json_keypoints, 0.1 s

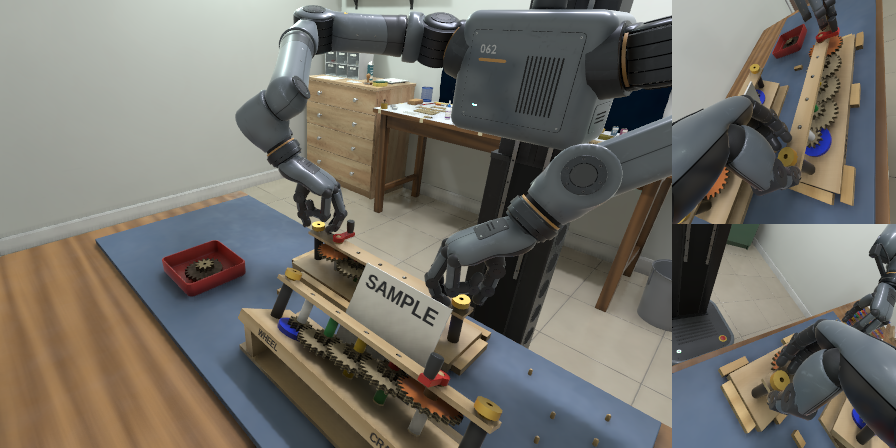R 504 -160 911, 0 1 -100, -47 88 1, 33, tips 17 22 123, 26 71 124, 6 72 124, -13 40 66. L 500 153 913, -1 0 -100, -66 75 1, 33, tips 17 -22 123, 26 -72 125, 6 -71 125, -13 -40 67. Camera 958 362 1260, -62 -64 -45, -73 68 3
{"right": {"points": [504.1, -161.0, 1031.2, 516.8, -183.6, 911.1, 491.9, -136.5, 911.4], "thumb": [16.7, 22.0, 123.2], "index": [25.8, 71.5, 124.3], "middle": [5.6, 72.1, 124.2], "ring": [-13.1, 40.5, 66.4]}, "left": {"points": [500.9, 152.4, 1032.7, 482.5, 172.3, 912.9, 517.2, 132.8, 912.6], "thumb": [17.1, -22.5, 123.2], "index": [25.8, -71.9, 124.7], "middle": [5.6, -71.3, 124.8], "ring": [-13.1, -40.1, 66.5]}}

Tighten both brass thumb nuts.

{"right": {"points": [504.7, -159.5, 1031.3, 523.8, -178.9, 911.4, 486.1, -140.5, 911.3], "thumb": [16.8, 21.7, 123.2], "index": [25.8, 71.3, 124.2], "middle": [5.6, 72.8, 124.1], "ring": [-13.3, 40.5, 65.7]}, "left": {"points": [501.5, 152.9, 1032.8, 478.4, 166.9, 913.0, 523.5, 139.0, 912.7], "thumb": [17.5, -22.7, 123.2], "index": [25.4, -72.4, 124.5], "middle": [5.6, -71.3, 124.7], "ring": [-13.3, -40.7, 65.8]}}
